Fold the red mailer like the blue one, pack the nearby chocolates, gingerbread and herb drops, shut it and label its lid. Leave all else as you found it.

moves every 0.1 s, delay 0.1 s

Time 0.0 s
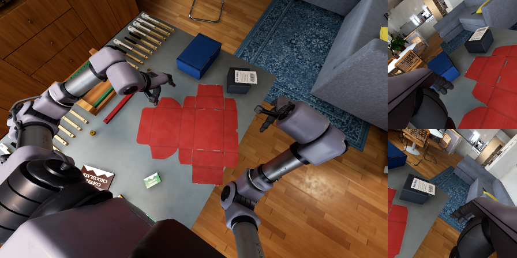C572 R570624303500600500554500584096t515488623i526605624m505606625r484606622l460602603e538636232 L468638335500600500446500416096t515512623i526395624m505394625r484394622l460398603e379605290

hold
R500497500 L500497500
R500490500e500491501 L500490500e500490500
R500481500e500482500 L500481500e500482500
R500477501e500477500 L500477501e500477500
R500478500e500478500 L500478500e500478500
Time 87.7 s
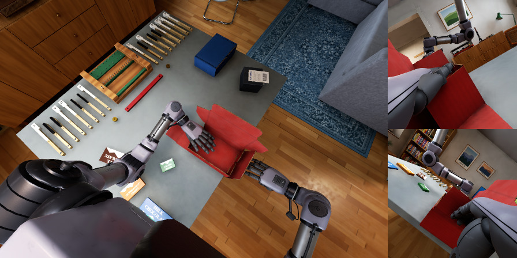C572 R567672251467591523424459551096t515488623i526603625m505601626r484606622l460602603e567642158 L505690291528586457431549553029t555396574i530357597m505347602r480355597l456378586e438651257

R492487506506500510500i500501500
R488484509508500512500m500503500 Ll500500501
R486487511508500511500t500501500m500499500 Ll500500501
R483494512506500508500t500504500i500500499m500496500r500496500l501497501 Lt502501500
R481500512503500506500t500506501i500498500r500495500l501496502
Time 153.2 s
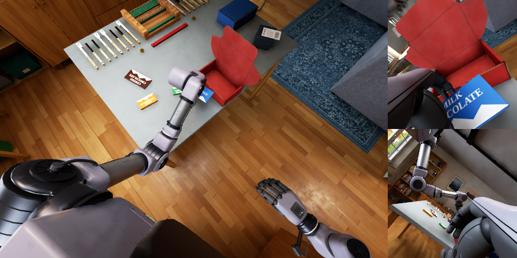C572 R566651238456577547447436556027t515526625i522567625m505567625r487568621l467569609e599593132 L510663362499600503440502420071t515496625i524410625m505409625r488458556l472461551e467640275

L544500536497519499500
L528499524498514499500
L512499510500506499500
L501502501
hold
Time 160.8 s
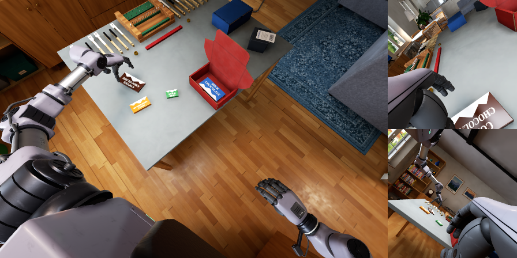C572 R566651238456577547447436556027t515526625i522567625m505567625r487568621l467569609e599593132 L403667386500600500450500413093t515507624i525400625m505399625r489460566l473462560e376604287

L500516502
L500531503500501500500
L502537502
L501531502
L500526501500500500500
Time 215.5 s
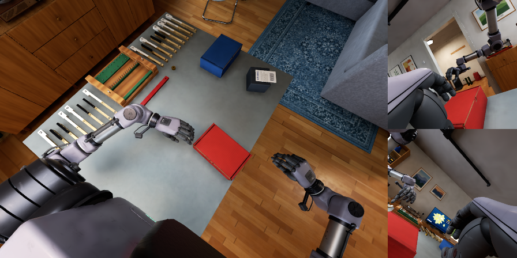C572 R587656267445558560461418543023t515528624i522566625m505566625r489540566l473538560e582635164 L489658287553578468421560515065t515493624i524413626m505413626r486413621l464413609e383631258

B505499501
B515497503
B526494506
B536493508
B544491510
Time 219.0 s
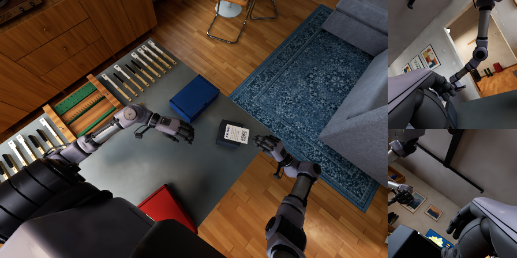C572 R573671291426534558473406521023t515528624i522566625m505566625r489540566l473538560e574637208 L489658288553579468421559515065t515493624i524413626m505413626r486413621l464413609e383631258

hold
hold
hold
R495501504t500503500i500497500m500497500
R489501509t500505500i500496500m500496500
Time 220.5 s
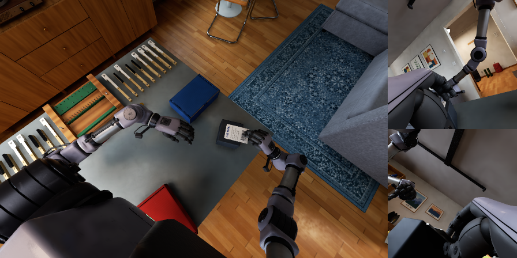C572 R564672298426534558473406521008t515537623i522560625m505559625r489540565l473538559e569638213 L489658287553578468421559515065t515493624i524413626m505413626r486413621l464413609e383631258

Rt500502501i500496500m500496500
Rt500505500i499494500m500495500
Rt500506500i499495500m500495500
Rt500505500i499495500m500499500
Rt500501499i500498499m500499499
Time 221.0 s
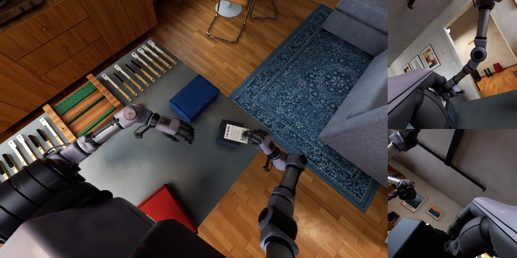C572 R564672298426534558473406521000t515540625i521555626m505555626r489540566l473537559e569638213 L489658287553578468421559515065t515493624i524413626m505413626r486413621l464413609e383631258

Rt501506497i500496498m500496498r500500499l500500499
Rt501511496i499493497m500493497r500500497l500500497
Rt501512495i499492497m500492496
Rt501511496r500500497l500500497
Rr500500497l500500498
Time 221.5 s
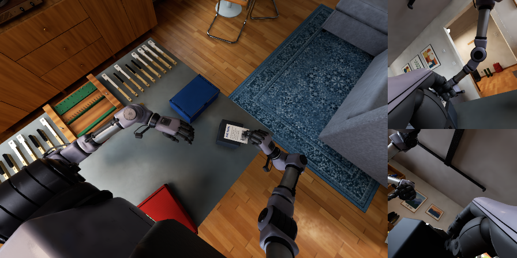C572 R564672299426534558473406521000t515542623i521555625m505555625r489540563l473538557e569638213 L489658288553579468421559515065t515493624i524413626m505413626r486413621l464413609e383631258

Rl500500498
Rr500500497l500500498
R502500499
R503496498r500501497l500501498
R505491497
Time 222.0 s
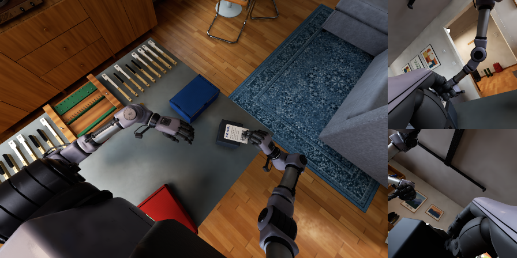C572 R564672299426534558473406521000t515542623i521554625m505554625r489540558l473538553e569638212 L489658288553579468421559515065t515493624i524413626m505413626r486413621l464413609e383631258

R508484495
R509479494r500501499l500501499
R507473494
R506467494
R509461493r500501499l500501499
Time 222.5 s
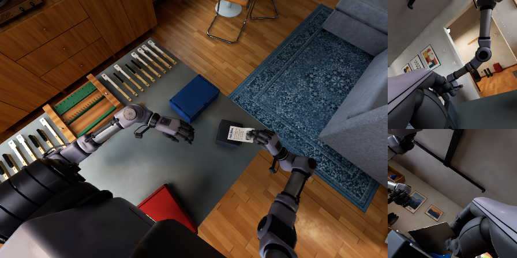C572 R568660296426535557473406522000t515543623i521554625m505553625r488542557l472539552e569641203 L489658288553578468421559515065t515493624i524413626m505413626r486413621l464413609e383631258

R509458493
R506471495
hold
R500499500
hold
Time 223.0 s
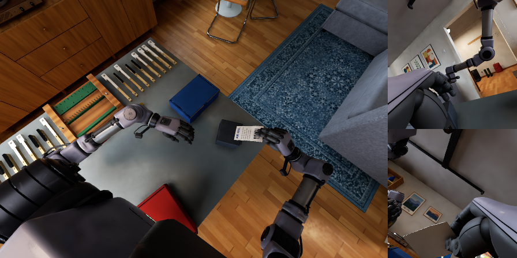C572 R570649294426534557473406521000t515543623i521554625m505553625r488543556l472540551e571642198 L489658288553579468421559515065t515493624i524413626m505413626r486413621l464413609e383631258

hold
hold
hold
R499500501
hold
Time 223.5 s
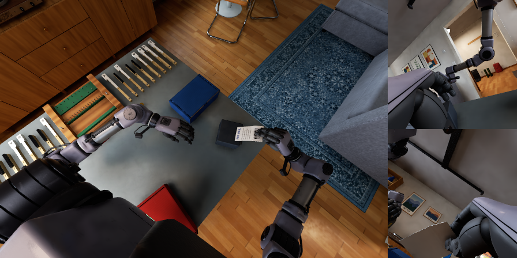C572 R570649294426534558473406521000t515543623i521554625m505553625r488543556l472540551e571642198 L489658287553578468421559515065t515493624i524413626m505413626r486413621l464413609e383631258

hold
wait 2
Lt516494501i501490499m500496500r500499500
Lt543469494i503473493m500483500r499489500l499497499
Lt554444478i505457482m500461495r498474498l498489496
Lt535428460i504462479m500446481r496457486l494475486
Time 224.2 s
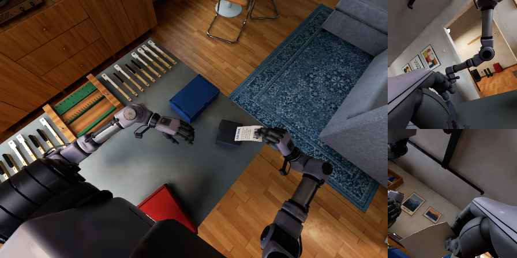C572 R570649294426534558473406521000t515543623i521554625m505553625r488543556l472540551e571642198 L489658287553578468421559515065t536484625i525401624m505407626r485410622l463412609e383631258

Lt498433457i503473481m500455477r496462483l494471479
Lt484459472m500480487r497473481l496480484
Ri499493497m500495498 Li501494493m500493494r499487488
Lt492495497m500496496r499493493l499496495
Lt495496499i500500499 B499500500
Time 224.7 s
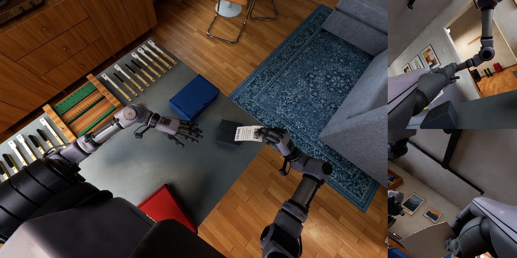C572 R570649294426534558473406521000t515543623i521554625m505553625r488543556l472540551e571642198 L489658287553578468421559515030t560399576i530359600m505349605r480357600l456380588e383631258

Lt496497499i500501500 B495502499
Li500501500 B486505496
Li501496495 B476508493
Lt501501500 B465511490
B457514487
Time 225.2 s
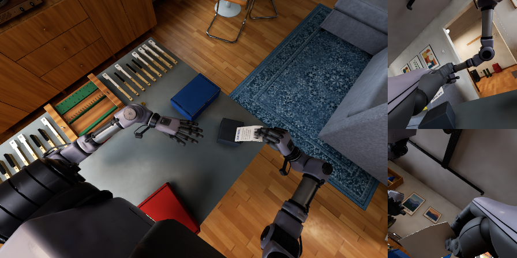C572 R570649294426534557473406521000t515543623i521554625m505553625r488543556l472540551e569642197 L489658288553579468421559515027t556396574i530361602m505347602r480355598l456378585e382631257

Lt500501500 B449518485
Lt499500500 B443520484
R499501500 B438521482
Lt499499500 B435522481
Lt500499500 B434523480
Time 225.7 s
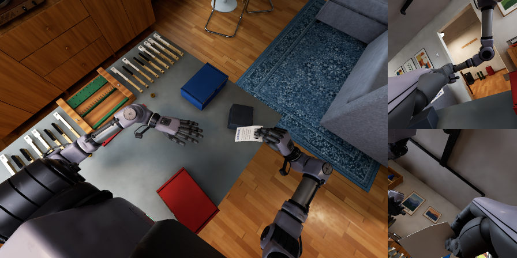C572 R570649294426534558473406521000t515543623i521554625m505553625r488543556l472540551e568642195 L489658288553579468421559515028t555397574i530360601m505347602r480355598l456378585e381631256

B433523481
Li500501500 B434523481
Lt501500500i500497496 B436522482
B441520483
B447518484
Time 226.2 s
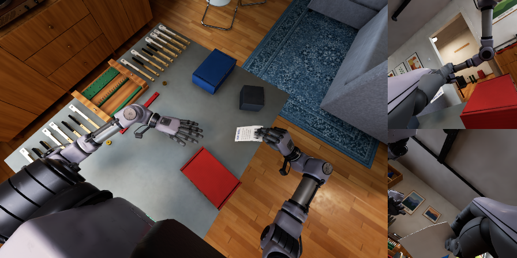C572 R570649294426534558473406521000t515543623i521554625m505553625r488543556l472540551e571642199 L489658287553579468421559515027t556396574i530361603m505347602r480355598l456378585e383630258

Lt499500500 B455516486
B463513489
Lt499500500i500501500 B472509492
Li500497496 B482506495
Lt498499500 B491503497
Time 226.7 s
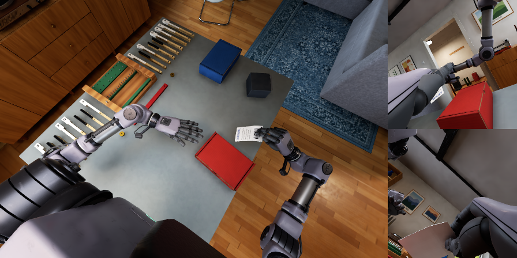C572 R570649294426534558473406521000t515543623i521554625m505553625r488543556l472540551e570642198 L489658287553579468421559515028t557397574i530361603m505347602r480355598l456378585e383630257

Lt499499500
Lt501500500
Li500501500
Li500497496
Lt499500500
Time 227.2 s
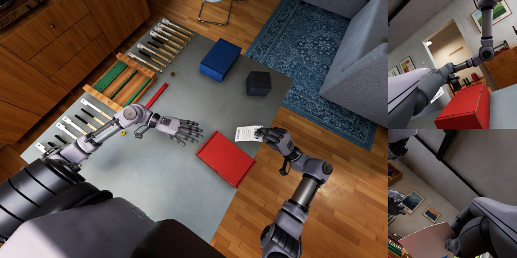C572 R570649294426534558473406521000t515543623i521554625m505553625r488543556l472540551e571642198 L489658287553579468421559515027t557396574i530361603m505347602r480355598l456378585e383631258

Lt500501500
Lt499500500
Li500501500
Li500497496
hold
